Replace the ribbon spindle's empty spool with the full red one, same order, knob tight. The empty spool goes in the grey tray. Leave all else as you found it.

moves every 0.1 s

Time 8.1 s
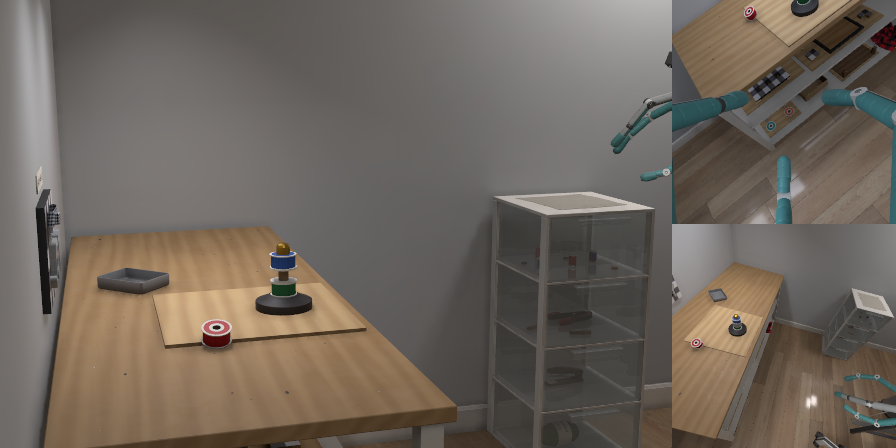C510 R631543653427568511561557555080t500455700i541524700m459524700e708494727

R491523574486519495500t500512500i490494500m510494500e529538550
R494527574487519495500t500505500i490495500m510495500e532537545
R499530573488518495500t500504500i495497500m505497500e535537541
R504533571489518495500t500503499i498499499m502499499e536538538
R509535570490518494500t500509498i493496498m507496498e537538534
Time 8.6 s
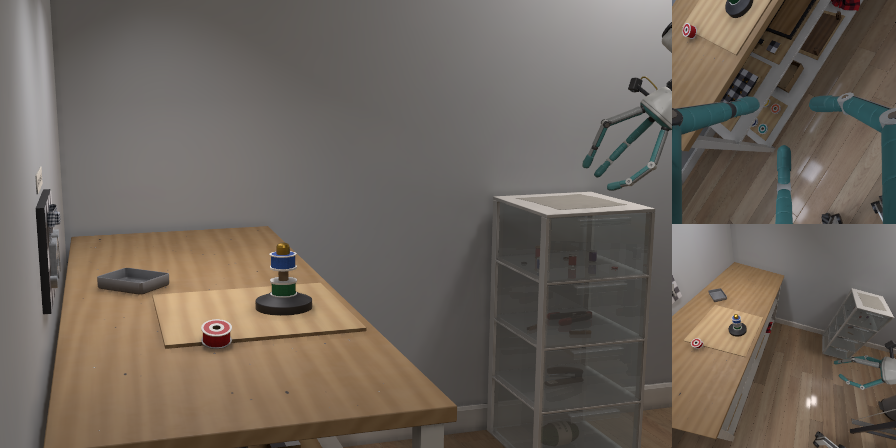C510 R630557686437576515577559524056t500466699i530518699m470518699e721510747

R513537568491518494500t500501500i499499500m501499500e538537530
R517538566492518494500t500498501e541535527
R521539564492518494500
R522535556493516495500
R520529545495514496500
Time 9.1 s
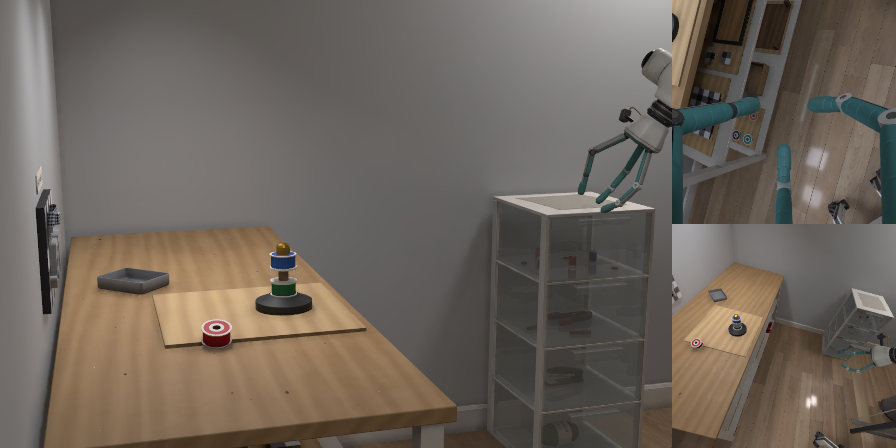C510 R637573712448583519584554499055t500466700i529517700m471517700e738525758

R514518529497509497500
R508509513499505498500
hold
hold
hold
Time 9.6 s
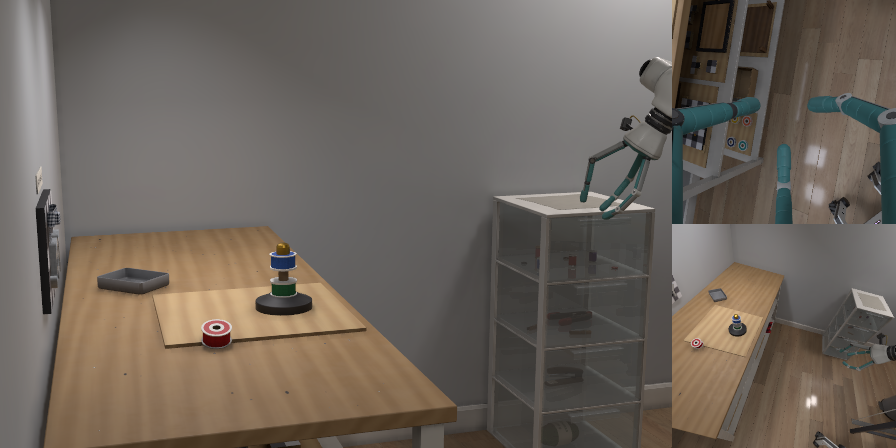C510 R641578720452585521585551490055t500466700i529517700m471517700e743529760

hold
hold
hold
R501497497
hold
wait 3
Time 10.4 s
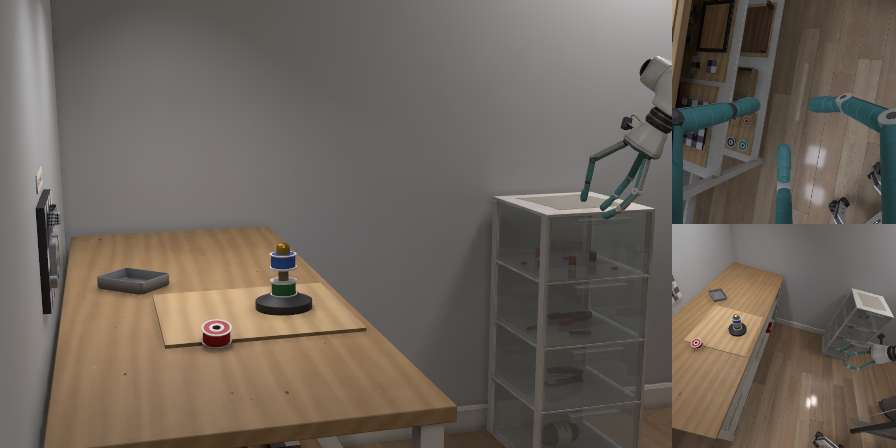C510 R641577719452585521585551490055t500466700i529517700m471517700e743528760

B501499501
B504496504
B509492508
B514488512
B519484516
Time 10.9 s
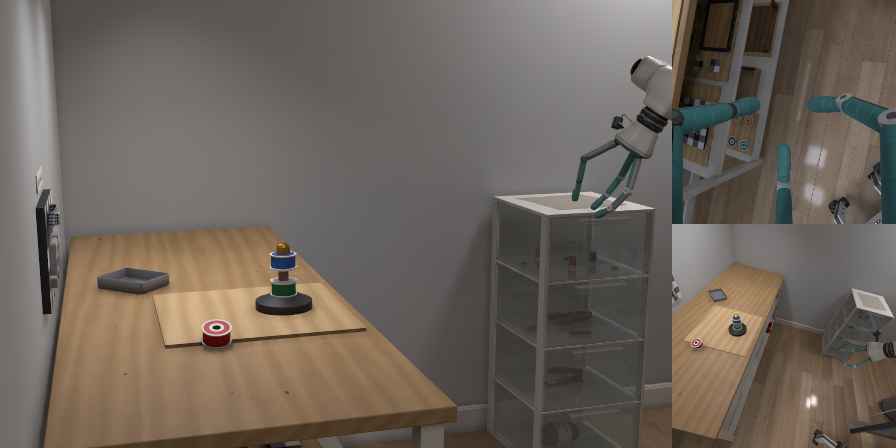C510 R635577721451585520586551493055t500466700i529517700m471517700e738529764

B524481521
B529477525
B533474528
B537471531
B541468535
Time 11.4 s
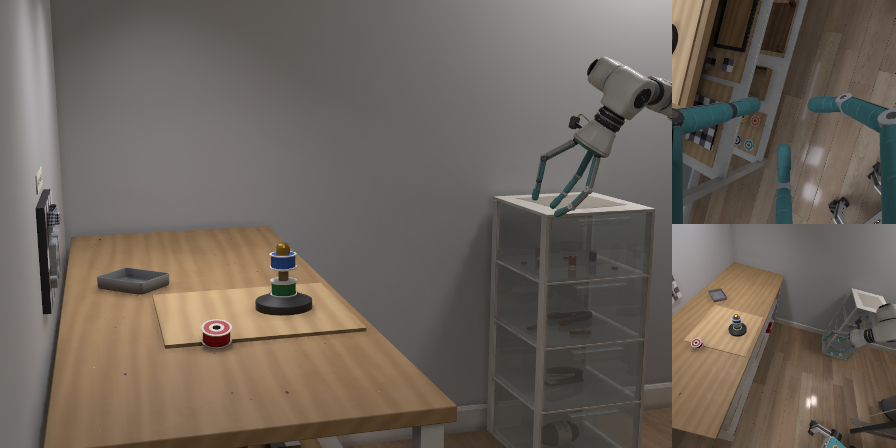C510 R613577727449585515586551501055t500466700i529517700m471517700e713529778

B545465538
B548463541
B551461543
B554459545
B556458547
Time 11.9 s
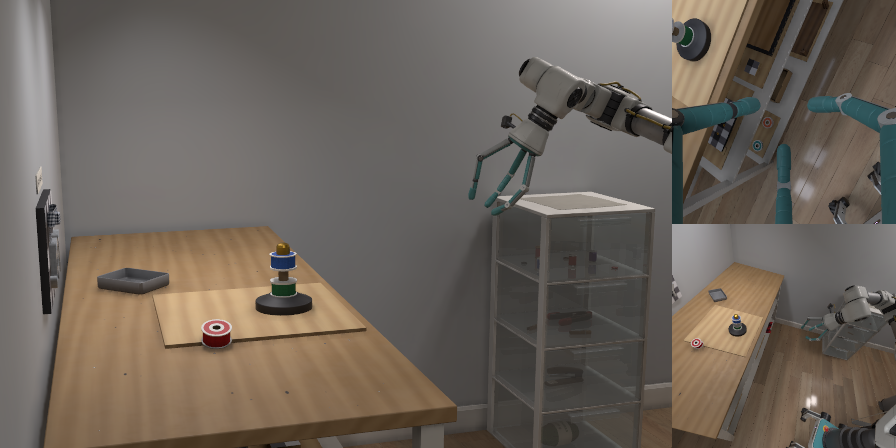C510 R578577731447585507585551515055t500466700i529517700m471517700e669529797

B557457549
B559455550
B560454550
B560454550
B559455551
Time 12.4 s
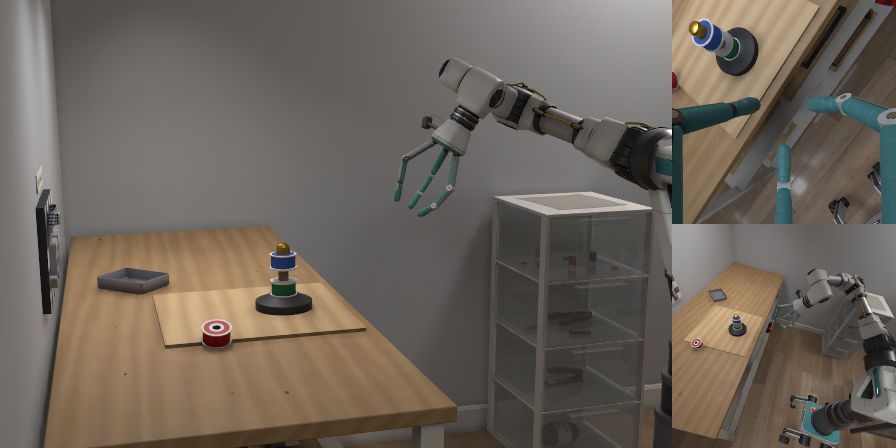C510 R536577728447585497581551530055t500466700i529517700m471517700e614528810

B559455550
B559456549
R501498498 B557457548
B555458547
B553459545
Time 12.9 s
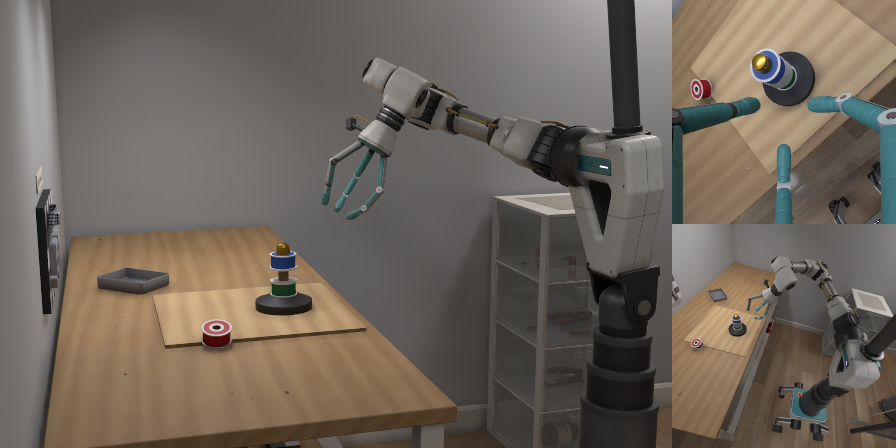C510 R497577718449585488574551544055t500466700i529517700m471517700e558528812

B550461543
B547464540
B544466537
B540469534
B536472531
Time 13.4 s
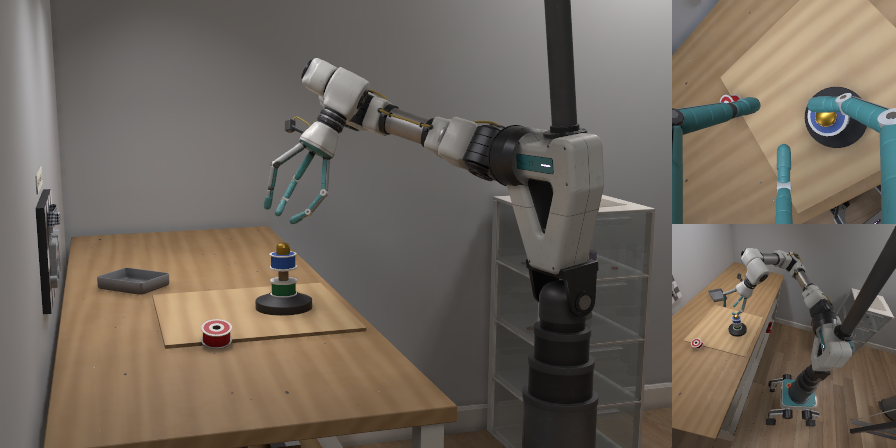C510 R468577705451585481567551554055t500466700i529517700m471517700e514528807

B532475528
B527478524
B522482520
B518486515
B513489511
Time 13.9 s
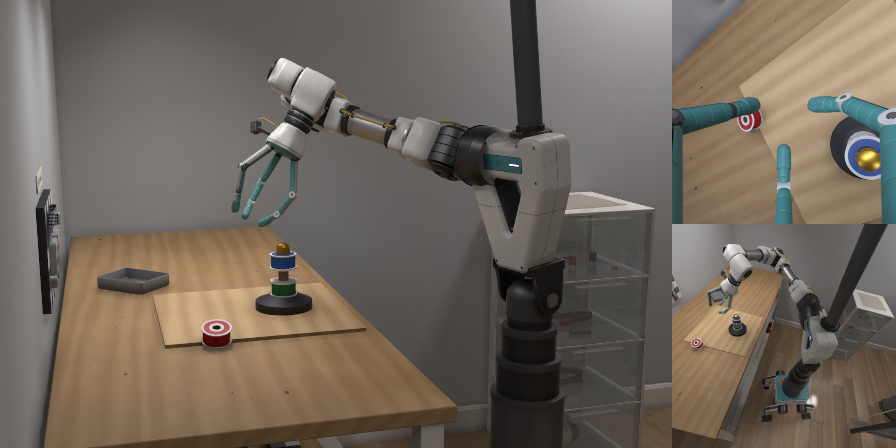C510 R453577697452585477563551559055t500466700i529517700m471517700e489528800

B508493507
hold
hold
hold
hold
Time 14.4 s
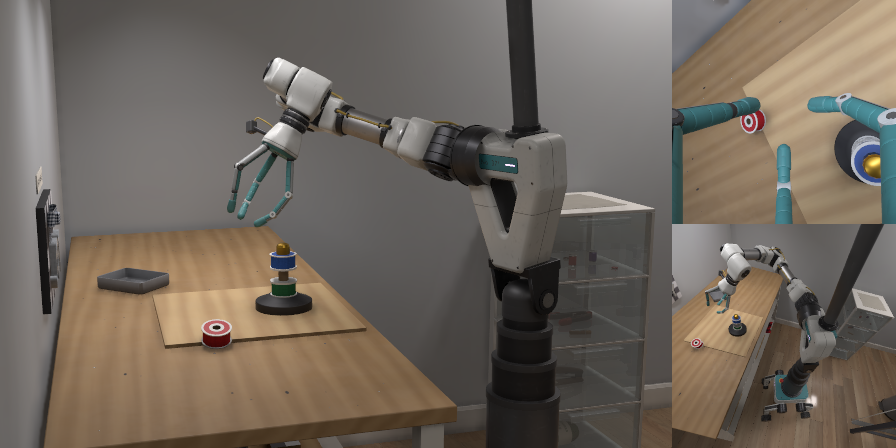C510 R452577695452585476562551559055t500466700i529517700m471517700e485528800

hold
hold
hold
hold
hold
R506501504496514495500
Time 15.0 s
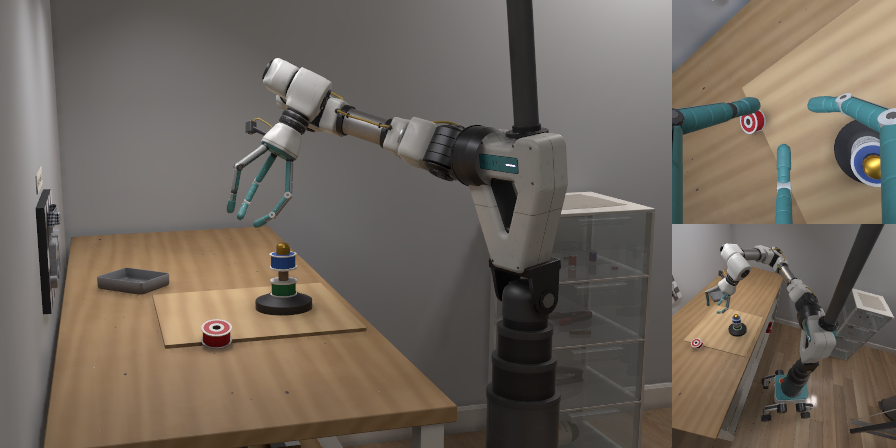C510 R452577696453585476562551559055t500466700i529517700m471517700e485528800

R511502508492528490500
R515504512489539486500
R516504512489541485500
R516504513489542484500e500498499
R515504513489542484500
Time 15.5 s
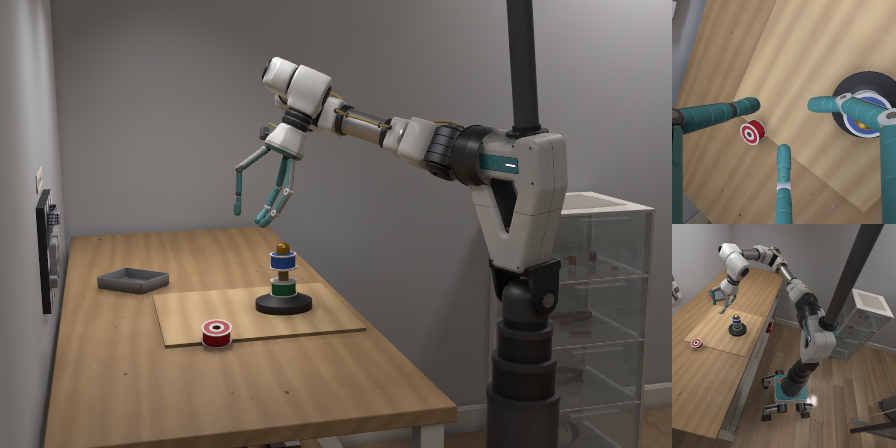C510 R457580701460591486590542514055t500466700i529517700m471517700e484528798

R515505514489542484500
R515506514489542484500
R514507514489542485500
R513508512490543485500
R512509511493544486500e502505505
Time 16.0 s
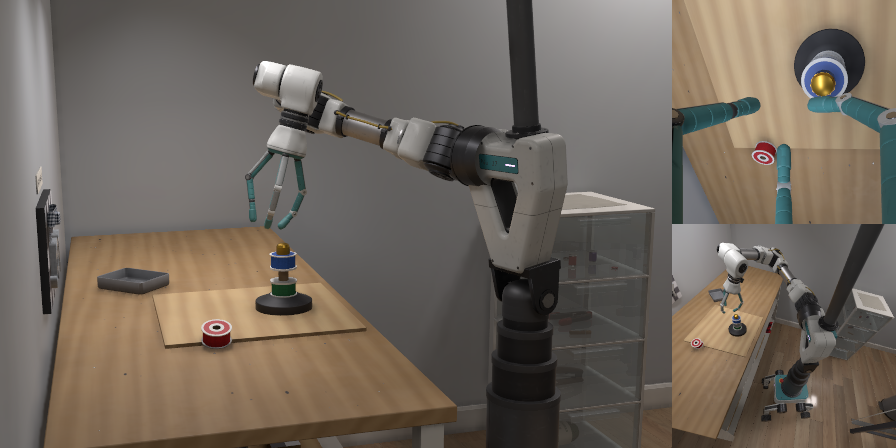C510 R464583707475597491585517451055t500466700i529517700m471517700e485530800

R511510510497544486500
R510510508499544487500
R510511508500544487500
R509512508500544487500
R508512508499542488500
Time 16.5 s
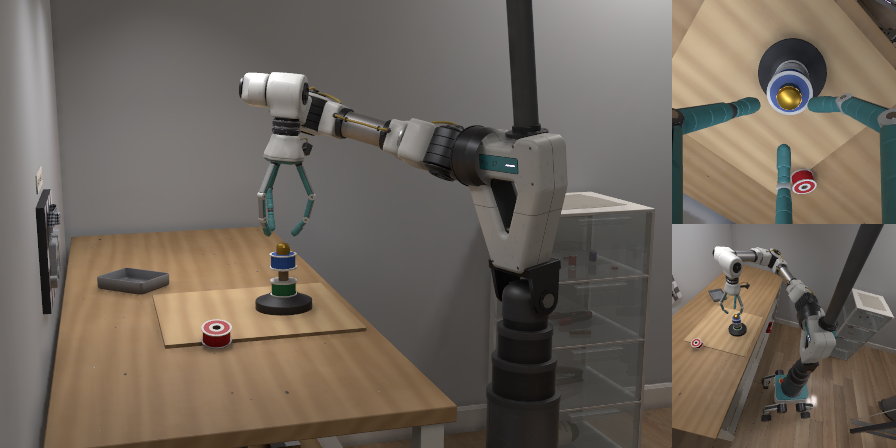C510 R469588712493600499539502408055t500466700i529517700m471517700e484531799

R506508506500529492500
R504504503500515496500
hold
hold
hold
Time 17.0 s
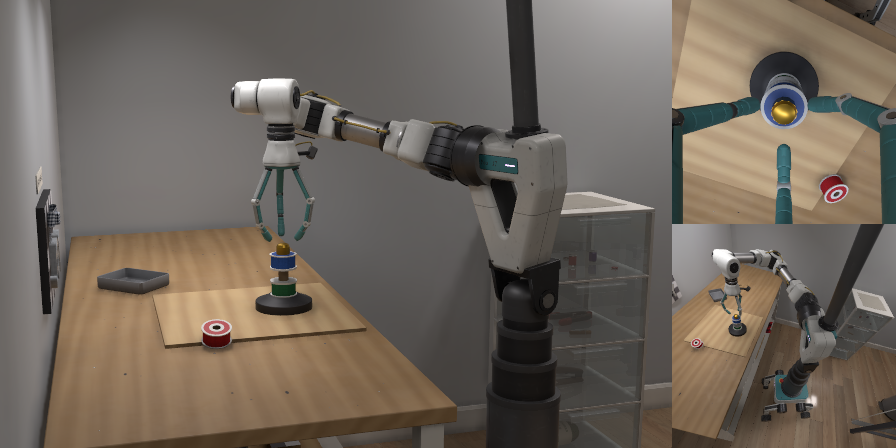C510 R470591714500600500514500401055t500466700i529517700m471517700e484533800

R502504500t500503500i497499500m503499500e502501504
R502510500t500505500i496498500m504498500e502503505
R502514500t500505500i496497500m504498500e502504505
R502514499t500505500i496497500m504497500
R502512499t500505500i496497500m504497500
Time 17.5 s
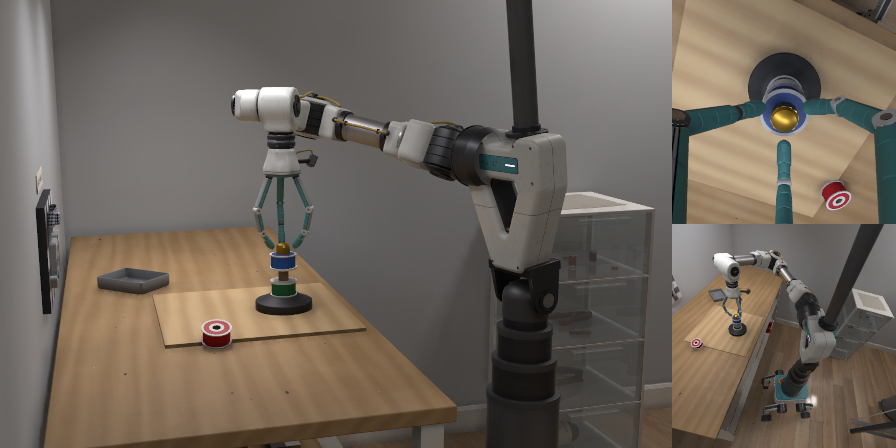C510 R470595714500600500514500401043t500472700i525514699m475514699e484533800

R502508499t500505500i496498500m504497500
R502505500t500505500i496498500m504498500
Rt500505500i496498500m504498500
Rt500505500i496498500m504498500
R501499499t500505500i496498500m504498500
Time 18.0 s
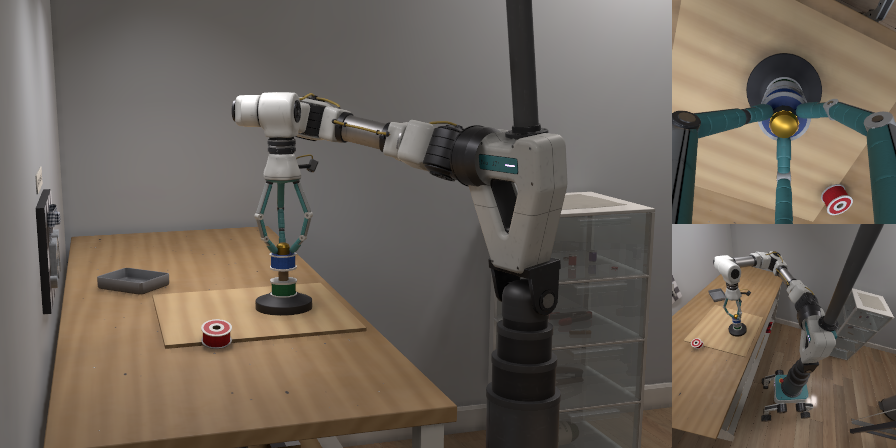C510 R470598714500600500514500401027t500481700i518510700m482510700e484534801

Rt500501500i496498500m501500500
Rt500502499i499499499m502499499
Rt500508497i492496497m509495497
R501499499500498500500t500513496i486492495m515492495
R501498499500485500500
R501498499500470500500m514492495
R501498499500462500500t500513496i486491495m515492495
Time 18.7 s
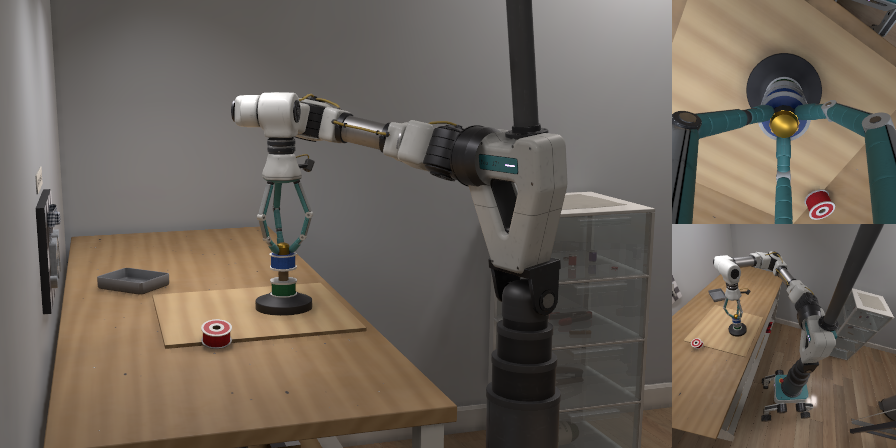C510 R470598714500600500528500404024t500482699i516510699m483509699e484535801

R502498499500462500500t500515495i484490494m517491494
R502498499500464500500t500516495i482489493m519490493
R502498499500467500500e501502503
R502498499500476500500
hold
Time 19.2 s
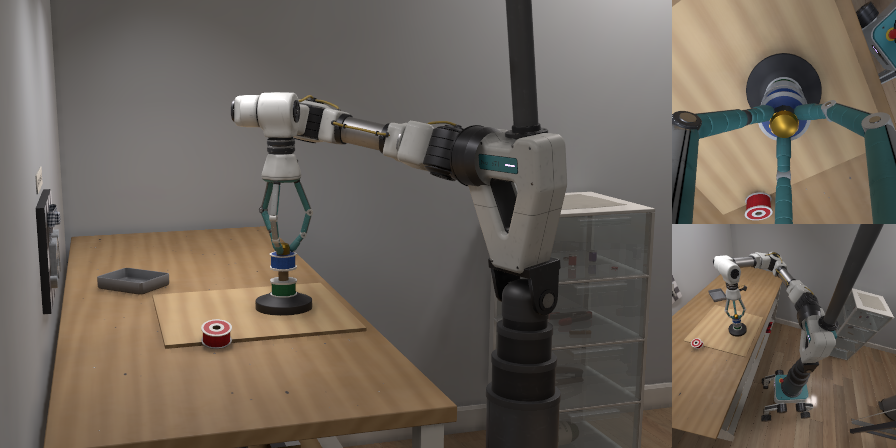C510 R470598714500600500573500432024t500482699i516509699m483509699e484536801

hold
hold
hold
R502498499500477500500
R502498499500454500500t500515495i484489493m518490493
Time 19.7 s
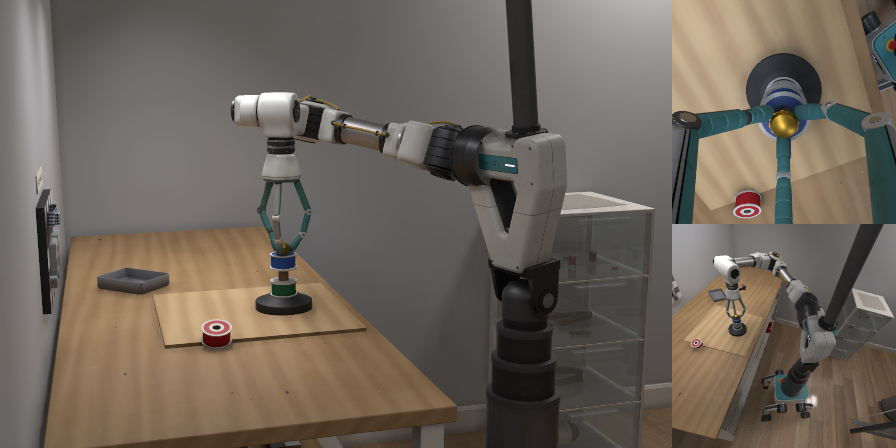C510 R470598714500600500582500443024t500482699i516509699m483509699e484536800

R502498499500437500500e501503503
R502498499500432500500
R502498499500431500500i484490494m517491494
R502498499500430500500e500504502
R502498500500430500500
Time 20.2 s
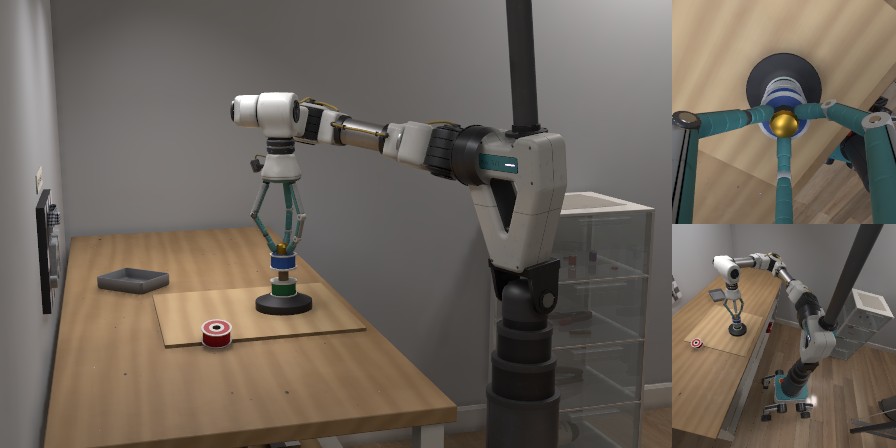C510 R470598714500600500596500529024t500482699i516509699m484510699e484537800

R503498500500430500500
R503498500500431500500e502503505
R503498500500431500500
R502498500500431500500
R502498500500430500500
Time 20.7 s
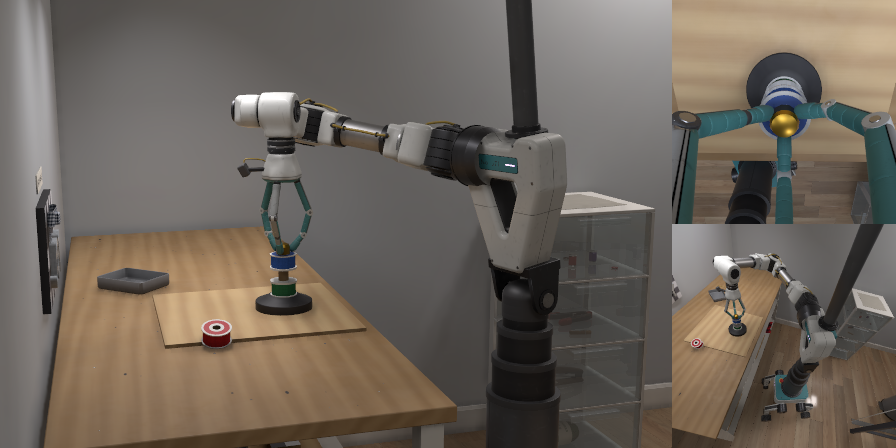C510 R470598714500600500514500599024t500482699i517509699m484510699e483538800

R502498500500430500500m515490494e501504503
R502498500500430500500
R502498500500431500500
R502498500500431500500e501504503
R502498501500431500500
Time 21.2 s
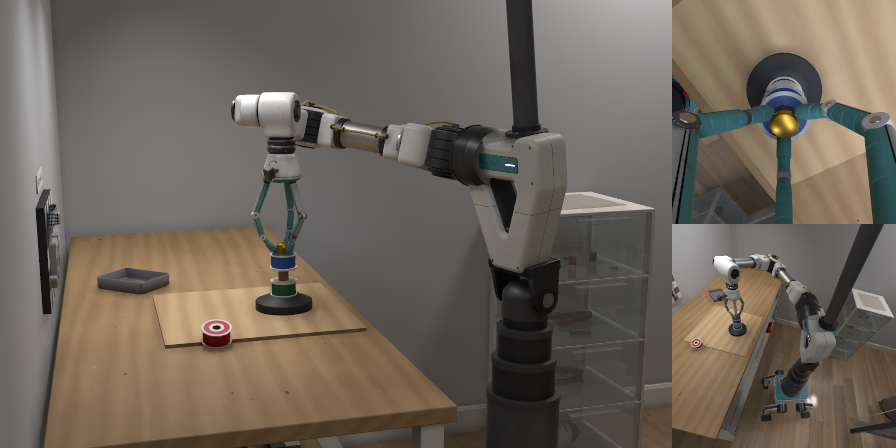C510 R470598714500600500422500563024t500482699i516509699m484509699e483539800

R502498501500430500500
R501498500500430500500e501504503
R501498500500431500500
R501498500500431500500
R501498500500431500500e501503503
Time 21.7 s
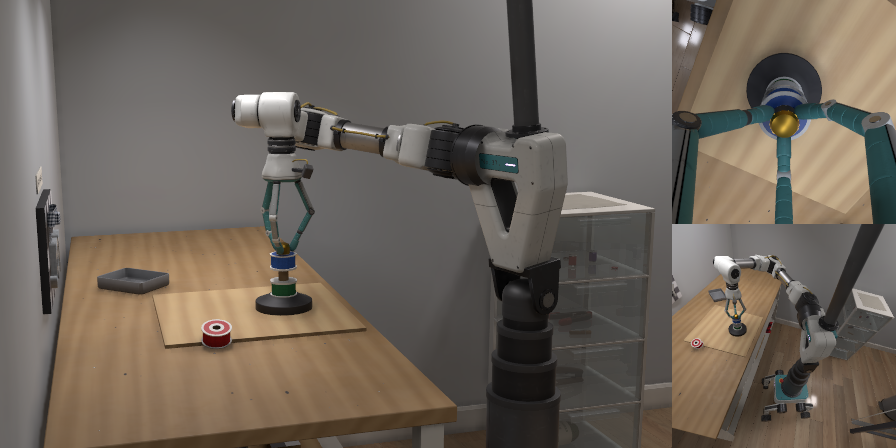C510 R471598714500600500406500466024t500483699i516509699m484509699e483540800

R501498500500430500500
R501498500500434500500
R501498500500453500500t500514496i483489493m516489494
hold
hold
